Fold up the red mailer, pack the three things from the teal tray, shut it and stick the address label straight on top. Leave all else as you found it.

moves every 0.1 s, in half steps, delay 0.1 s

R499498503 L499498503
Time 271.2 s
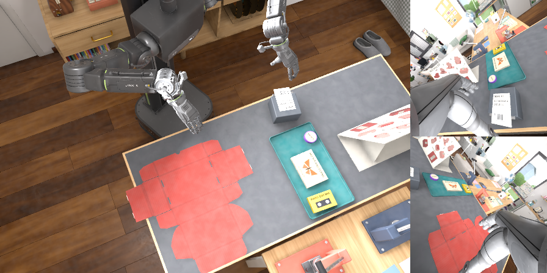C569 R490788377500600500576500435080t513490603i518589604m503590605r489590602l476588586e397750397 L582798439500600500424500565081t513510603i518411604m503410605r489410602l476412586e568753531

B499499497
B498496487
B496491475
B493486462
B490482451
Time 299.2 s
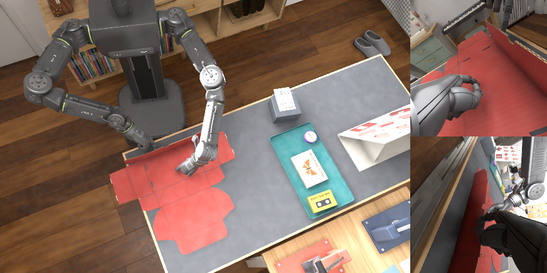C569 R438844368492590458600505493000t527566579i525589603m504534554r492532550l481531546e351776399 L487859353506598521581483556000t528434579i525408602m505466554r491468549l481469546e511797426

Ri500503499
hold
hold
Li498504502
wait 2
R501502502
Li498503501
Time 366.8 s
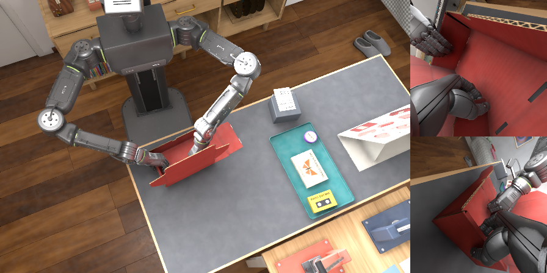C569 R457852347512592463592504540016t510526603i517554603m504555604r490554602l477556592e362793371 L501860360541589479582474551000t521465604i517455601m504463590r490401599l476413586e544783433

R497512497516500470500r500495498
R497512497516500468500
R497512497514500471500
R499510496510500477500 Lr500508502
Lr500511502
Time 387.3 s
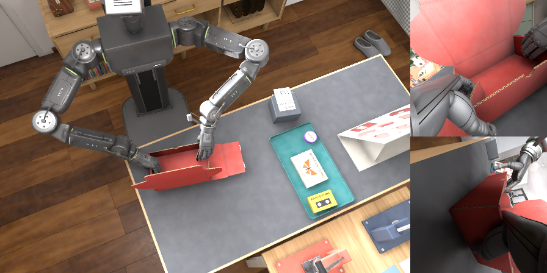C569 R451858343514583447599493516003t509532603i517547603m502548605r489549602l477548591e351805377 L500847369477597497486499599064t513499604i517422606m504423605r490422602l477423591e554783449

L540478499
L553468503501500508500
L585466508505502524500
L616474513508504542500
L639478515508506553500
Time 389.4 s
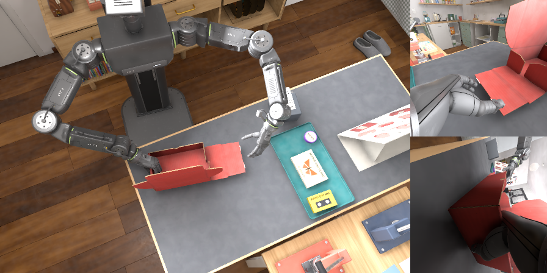C569 R451858343514583446599493515003t510531604i519547603m505548605r489548602l477548591e351805377 L553846376440580505493489599056t555469597i520399598m504400604r489408601l475418589e559792466

Lt487456471i502488489r498480488l493485487
Lt486480488m500492494
Lt491495499m500500501r500496496l498496496
Lt495504507i502506506m500533516r500513508l499502502
Lt491510512i502518514m501577505r503557513l504530514
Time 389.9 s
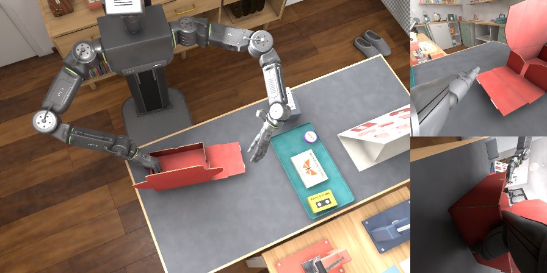C569 R451858343514583446599493515003t510531604i520547603m508547604r489548602l478548592e351805377 L553846376440580505493489599023t550415565i522382584m504377592r486382586l467398573e559792466

Lt486515513i502523516m501585467r506584485l512563502
Rt506534480m496486492l501499500 Lt482513508m500555451r505568457l513564473
Lt486509504i500509505m500517463r503529451l504538460
Lt493506502i500504502l504510472
Lt499503501m500500494l503500490
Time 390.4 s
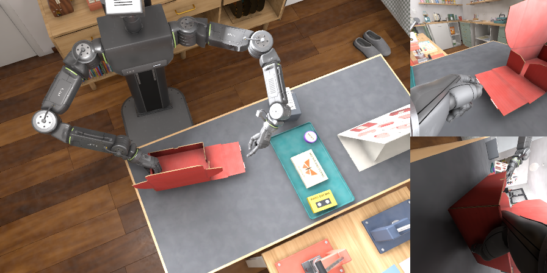C569 R451858343514583446599493515003t510531604i520547603m506547605r489548602l479548592e351805377 L553846376440580505493489599000t528432579i524406601m504467559r492469554l479470553e559792466

L498500501t500502501m500499496l502499496
L501520502500500504500t500501500m500499497l501499497
L503544503497500510500
L503564503496500512500
L499572503497500510500
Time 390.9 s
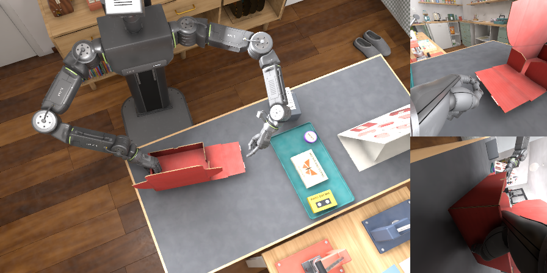C569 R451858343514583446599493515003t510531604i520547603m505547605r489548602l479548592e351805377 L553850376438578505494489599000t528434580i525407602m504466554r492468549l481469546e559794466

L480558497498500507500
L457534493498500507500
L437518488498500507500
L428514485498500507500
L428516485498500507500
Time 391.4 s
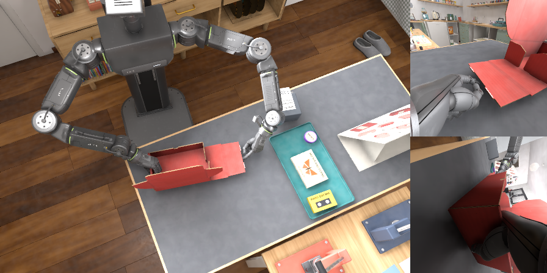C569 R451858343514583446599493515003t510531604i520547603m505547605r489548602l479548592e351805377 L547859375433574504495490599000t528434579i525407602m504466554r492468549l481469546e558799464

Rt508535479i497489495m499490496l499498499 L432516485498500507500
L442514488t502503503
L467506491499500503500
Ri500489494m499489494
hold
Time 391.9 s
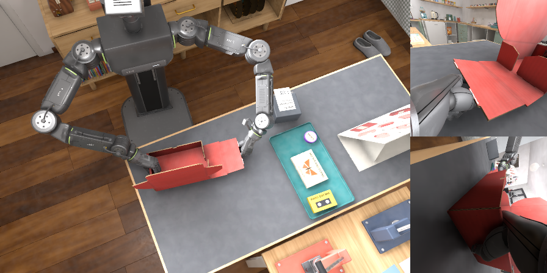C569 R450858343514583446599493515003t509531604i516546603m504547605r489548602l477548592e351805377 L536861373430572503495491599000t528435579i524407602m504466554r492468549l481469546e557801463

hold
R497506499t507531484i499491496m502490495
R497502499t503514495i499496498m502496498r500499500l500499500
R497498499t500499500i500501500m501500500r500501500l500501500 Lt500499500
R499496498t500499500m499501500r500501500
Rt500499500i501502500m499502500r500502500l500502500
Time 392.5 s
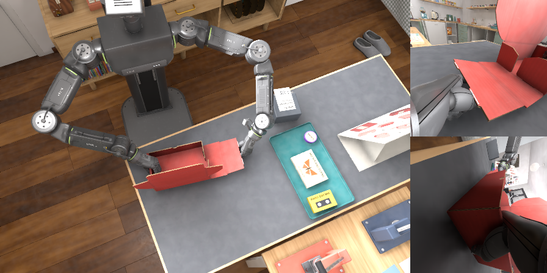C569 R451858343514583446599493516005t509529604i517547602m503547605r489549602l477548592e351805377 L536861372430571503495491599000t528435580i524407602m504466554r492468549l481469546e557801463

Rt500499499i500502500m499502499r500503500l500503500
R496498501t500496500i500505501m500505500r500505500l500506500 Lt499500500
Rt502489500i500513502m500511500r500509500l499512500
Rt503482500i500519503m501514501r500515500l500512501
Rt503481500i500522502m501518501r500518500l499518500
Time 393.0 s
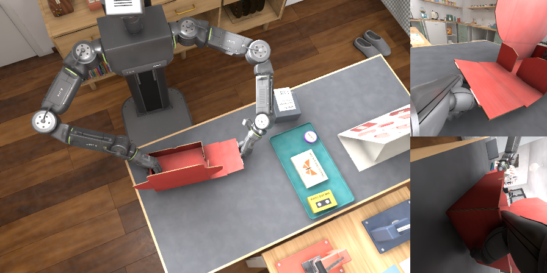C569 R450858343514583445599493515018t509523604i517553603m502554605r489555602l477556592e351805377 L536861372430571503495491599000t527434580i524407602m504466554r492468549l481469546e558801463

Rt502483500i500520501m501517500r501515501l500515499
R498496501t501490500i500513500m501513500r501512500l500511498
R498484501i500505499
R499468503i500500499m500503500 Lt501501499
R500452504i500498500r500502500l500501500 Lt501500500
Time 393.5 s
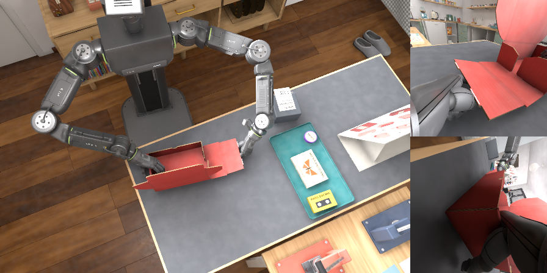C569 R450857343514583445599493515064t513501604i517580606m503576605r490576602l477576591e350805377 L536861372430571503495491599000t527434580i524407602m504466554r492468549l481469546e558801463

R498438507
R496422512
R497412514502502499500
R507430512510512498500l500501500
R522460507521522498500
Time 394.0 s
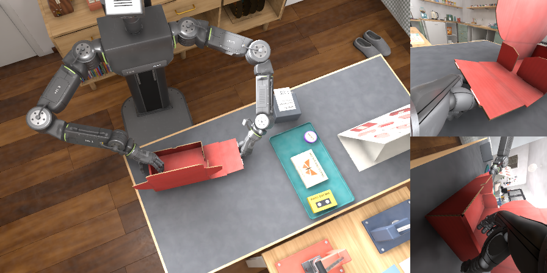C569 R450844344514582445599493515064t513501604i517578605m503577605r490578602l477577591e349798377 L536861372430571503495491599000t528434580i524407602m504466554r492468549l481469546e558801463

R532486500529530497500l500501500
R536498499535534497500l500501500e550496479
R536500499535534497500
R534500500535534497500
R534500500533534498500
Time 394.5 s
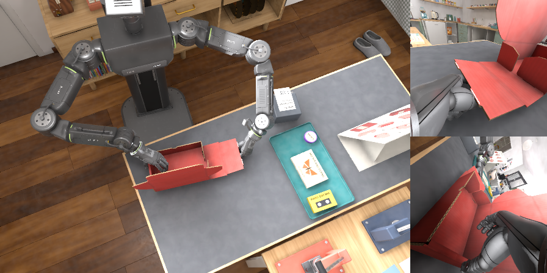C569 R456840345506592461599491494064t513501604i517578605m503577605r490578602l477578591e356796374 L536862372430571503495491599000t528434580i524407602m504466554r492468549l481469546e558801463

R534502500535536497500
R536502499535536497500
R535502497535534497500
R536506499533534498500
R538516498529530497500
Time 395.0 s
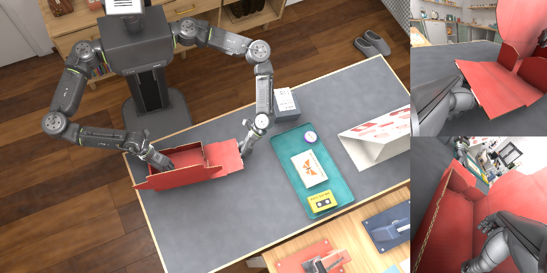C569 R463841345501599484594494468064t513501604i517578605m503577605r490578602l477578591e366797371 L536861372430571503495491599000t528434580i524407602m504466554r492468549l481469546e558801463

R546542497521524498500
R552570497513514499500
R547592499e556544502
R534596500502502499500e543544505
R518582502
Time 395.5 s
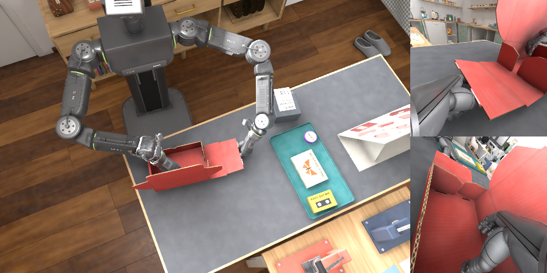C569 R473850345500600500588500453064t513501604i517578605m503577605r490578602l477578591e378802370 L537862372430571503495491599000t528434580i524407602m504466554r492468549l481469546e558801463

R505562502
R501536502
hold
Rm501502501
Li500501500
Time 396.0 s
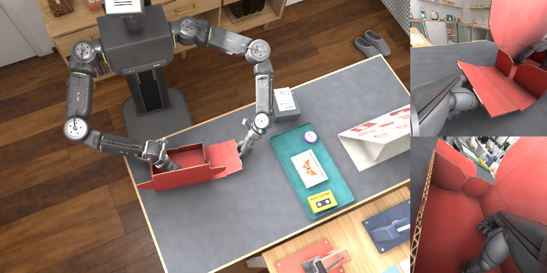C569 R476860345501600499588499453064t512500604i517577605m502576605r490578602l477578591e382807370 L536861373430571503495491599000t528434580i524407602m504466554r492468549l481469546e558801463

Rt501501501
Lt499501500
Ri501501500m502503501l499502499 L489500498i499500500
Rt501502501 L472498494500496500500
Rm502504501l499503499 L456496491500494500500
R494522502l499503499 L446494489500494500500t500500499
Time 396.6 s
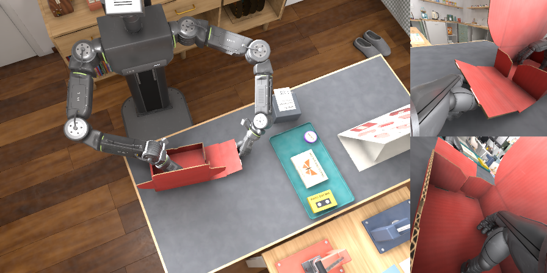C569 R476860345500600499588499452064t512500605i517577606m503576605r490578602l477577591e382807370 L534861372430571502494491599000t527435579i523408602m504466554r492468549l481469546e557801463

Rm501505501 L446490487i501500500
Rt501501500m500503501 L447486486t501500500
Rt501505500i500497500m500499500 L453478488
Rt501511500i500493500m500497500l499501500 L460468492
Rt501515500i500492500 L465458492t501499500
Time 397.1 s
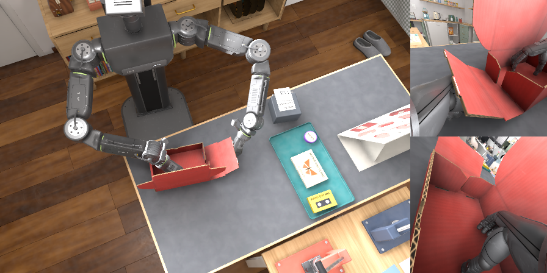C569 R476860345500600499588499453064t512500604i518578605m503577604r490578602l477578591e382807370 L524859370430571500491491599000t527435579i524408602m504466554r492468549l481469546e558800462

Rt501512501i500494501m500498501 L464456495
Rt501509501i500496501m500499501 L459460494
Rt501507501i500497501 L457466493
Rt501505501i500498500m500500501 L458474492t500500501i501500500e499474485
Rt501504501i500499500 L461482494i502500500e498482488
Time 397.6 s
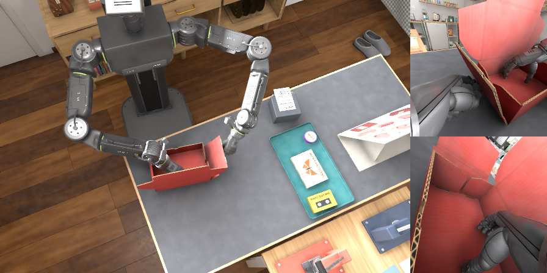C569 R476860345501600499588499453063t512500605i517577606m503576605r490578602l477578591e382807370 L517851369430571500491491599000t528434579i522408602m504466554r492468549l481469546e558795461

L470488494e498486490
Rt501505500i500498500 L480494497i503500500
Rt501509500i500497500m500499500
Rt501511500i500496500 Li503500500
Rt501508501
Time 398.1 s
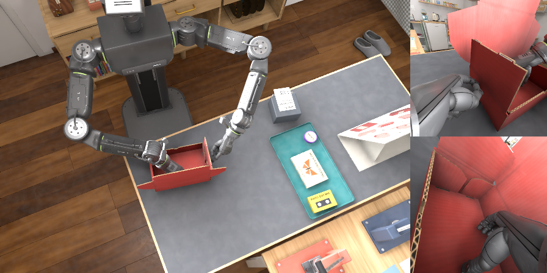C569 R476860345501600499588499453064t511500604i517577605m503576604r490578602l477578591e382807370 L512849368430571500491491599000t528434580i523407602m504466554r492468549l481469546e558793460

Rt501506501i500498501 Li503501500
Rt501505501m501500501l500501500
Rt501504500i500499500 Li500501500
Lt499506506i499501501m500501503r500500501
Lt497526521i497501502m500501518r500504509l501502503
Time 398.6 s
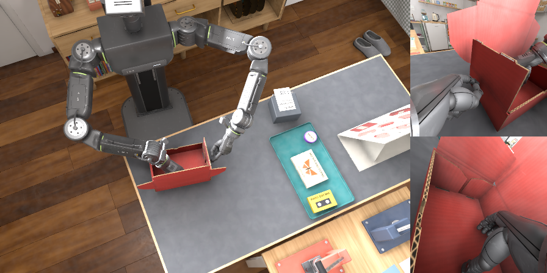C569 R476860345501600499588499453064t512500604i517577605m503577605r490578602l477578590e382807370 L512849368430571500491491599000t528434580i524408602m504466554r492468549l481469546e558793460

Rt501504501 Lt492550526i496503502m500478544r499495536l501502521
Lt489564517m499450546r498465551l498483542
Lt488553504i497503501m499451530r494442541l494450538
Lt491532497m499468508r497448517l494443518
Li498502501m500483500r501475501l498463499
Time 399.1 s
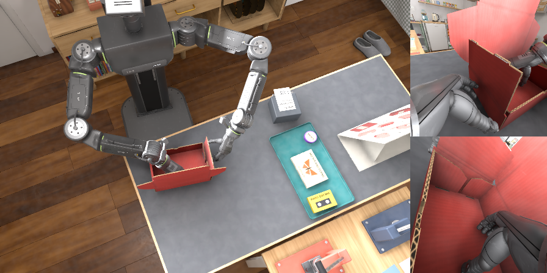C569 R476860345500600499588499453064t512500604i517577605m503576604r490578602l477578591e382807370 L512849368430571500491491599073t516502605i518410603m503422606r487429604l478439593e558793460

Lr502489498l500487495
Ll500494497
Lt500501500
Rt501503500 Lt500499501i501505502m500501500r500501500l500498499
Rm500501501 L501498497493506492500t500493501i501510502m500507500r500507500l500504502
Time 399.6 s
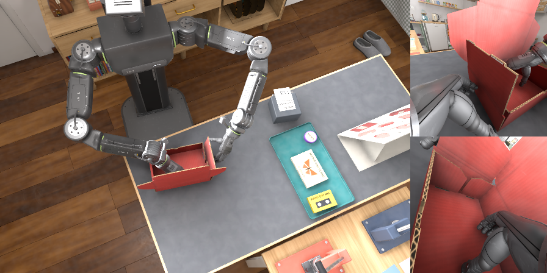C569 R476860345500600499588499453064t512500604i517577605m503576604r490578602l477578591e382807370 L512849368430571500491491599081t512511603i516411604m504410605r489410602l476412586e558793460

Ri500500501 L505494496483514483500t500489501i501512501m500512500r500511500l500508504
Rt501502501 L508490493474522476500t500487501i501512500m500512500r500511500
L508490493470526473500t500495500i501503500m500505500r500504500l500506503
L510490492468526472500t500495500i501504500m500505500r500504500l501505502
Rt501503500 L510490494468526472500t500493500i501504500m500502500r500503500
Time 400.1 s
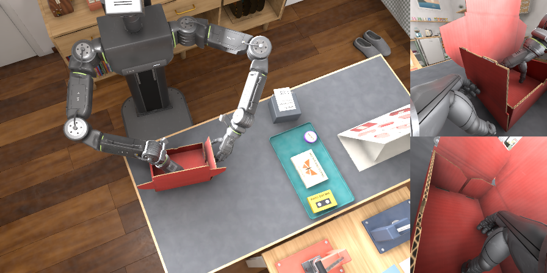C569 R476860345501600499588499453063t512500605i517577606m503577605r490578602l477578591e382807370 L514848367440580497503506600061t513498605i517425606m504423605r489422603l476421590e558794461

Rt501508500i500497499m500499500 L511490496468526472500t501480499i501511500m500506500
Rt501513500i500495500m500498500 L511492500468526472500t500499500i501500500m500501500
Rt501510501i500496500 L510494503468526472500t500505500i501496500
Rt501508501i500497501m500499501 L508494503468526472500i501493500
Rt501506501i500498500 L508494503468524472500i501495500
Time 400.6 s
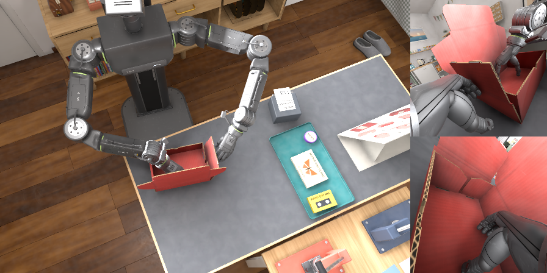C569 R476860345501600499588499453064t511500604i517577605m503577604r490578602l477578591e382807370 L517847367455589487524526593052t513492605i517428606m504426605r489425603l477424591e558796463

Rt501505501i500499500m500500501 L508494503468524472500i501496500
Rt501504501 L507494502468526472500i500497499
Rt501503500 L504494500468526472500i500498499e501506508
L504494499468526472500i500499499
Ri501500500 L501494497468526472500
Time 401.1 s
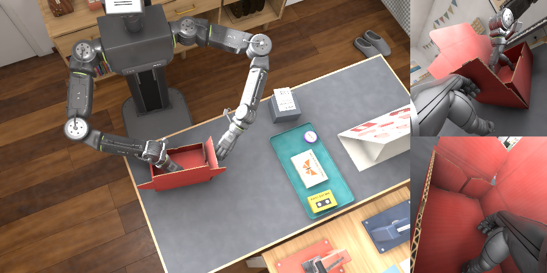C569 R476860345501600499588499453064t511500604i517576605m503576605r490578602l477578591e382807370 L519845367470591472547539579056t513495605i517425605m504426605r489425603l477424591e559799466

Rt501502501 L501494497468526472500i501500500
L500494496470526471500
Rm500501501 L498496494470524471500i500501501
L493496494468524472500
Rt501502500i500501500 L490496491468526472500
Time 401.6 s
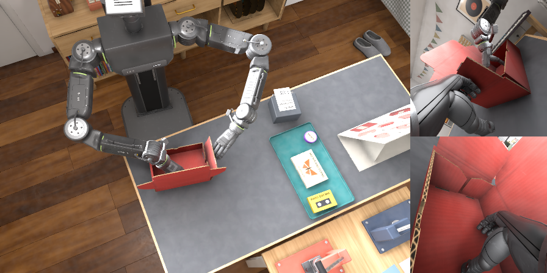C569 R476860345500600499588499453064t512500605i518576605m503576605r490578602l477578591e382807370 L520844366482588456568543559056t513495605i518426605m504426605r489425603l477424591e559801468

L489496489468526472500
L489496489468526472500i501500500
L487496490470524473500
L472496487477518479500
L449494483487512488500
